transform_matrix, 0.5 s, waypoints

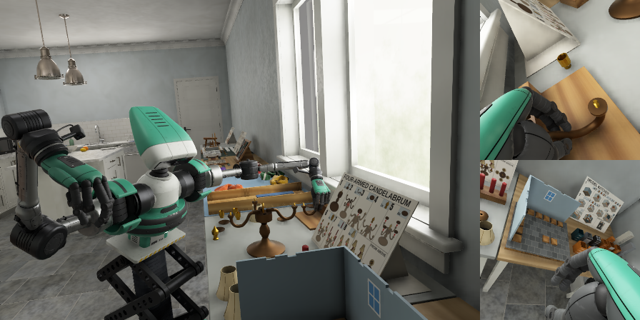R 465 -503 350, -1 1 -100, 96 27 -1, 27, tips 15 26 124, 24 68 126, 7 68 126, -10 40 67, -21 39 59. L 553 545 48, -9 -9 -99, -67 74 0, 5, tips 15 -36 124, 24 -57 126, 6 -54 125, -10 -41 61, -21 -40 55. Base. Camera 1044 -833 538, -54 83 -16, 84 54 -8
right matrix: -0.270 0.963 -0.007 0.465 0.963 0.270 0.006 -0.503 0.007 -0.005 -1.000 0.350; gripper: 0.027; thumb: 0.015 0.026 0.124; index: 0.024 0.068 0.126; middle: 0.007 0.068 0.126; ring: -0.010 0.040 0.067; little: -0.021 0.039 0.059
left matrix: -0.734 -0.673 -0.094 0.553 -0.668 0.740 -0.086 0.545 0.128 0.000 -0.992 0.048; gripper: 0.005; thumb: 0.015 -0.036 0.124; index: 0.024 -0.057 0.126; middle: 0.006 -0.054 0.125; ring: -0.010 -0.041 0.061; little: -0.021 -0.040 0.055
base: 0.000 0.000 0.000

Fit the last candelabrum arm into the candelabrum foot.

right matrix: -0.270 0.963 -0.007 0.465 0.963 0.270 0.005 -0.503 0.007 -0.006 -1.000 0.350; ring: -0.010 0.040 0.066
left matrix: -0.727 -0.673 -0.135 0.552 -0.662 0.740 -0.123 0.545 0.182 0.000 -0.983 0.083; gripper: 0.000; thumb: 0.016 -0.043 0.122; index: 0.023 -0.052 0.124; middle: 0.006 -0.051 0.124; ring: -0.010 -0.043 0.057; little: -0.021 -0.041 0.052
